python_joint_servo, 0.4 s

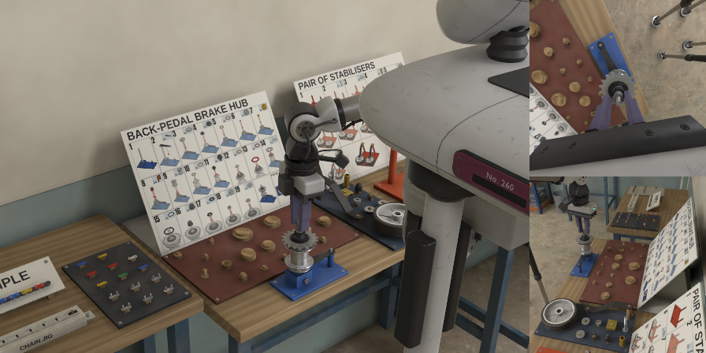R joints 64 111 -92 130 -74 75 160, 607 10 152, 0 0 -100, -99 13 0, 24. Torso joints 658. Camera -443 791 948, 74 -49 -47, -55 -84 1
arm.servo_j([1.120, 1.941, -1.610, 2.261, -1.298, 1.310, 2.800])
arm.gripper.move(0.024)
torso.move(0.658)

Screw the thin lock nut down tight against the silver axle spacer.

arm.servo_j([1.121, 1.891, -1.587, 2.261, -1.326, 1.359, 2.427])
